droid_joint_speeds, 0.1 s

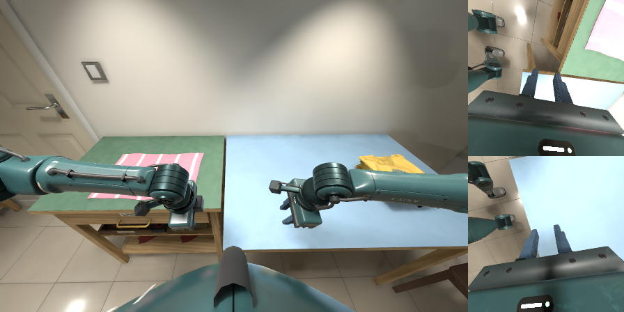R joints 76 56 -95 132 -116 71 -12, 362 -154 294, 21 18 -96, 98 0 21, 32. L joints 81 41 -99 130 62 -83 4, 357 122 295, 22 1 -98, 98 4 22, 30. Torso joints 478. Base. Head 0 41. Camera 113 0 743, 75 0 -66, 0 -100 0

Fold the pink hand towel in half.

[0.01, -0.03, 0.00, 0.02, -0.01, 0.03, 0.04, 0.71, 0.00, 0.04, 0.00, 0.03, -0.01, 0.01, 0.00, 0.72, 0.000, -0.013, 0.081, 0.01, 0.00, 0.00]
